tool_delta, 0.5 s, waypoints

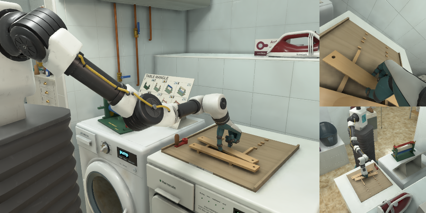R 264 423 904, -9 99 -6, 84 10 54, 21, tips 15 22 124, 15 72 125, 7 43 71, -10 40 63, -21 39 57. Base. Camera 1306, -1 26 97, 100 2 0

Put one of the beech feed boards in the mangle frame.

R500492433500500500485t501517496i502484496m500500495r500500495l501501497 B500500500
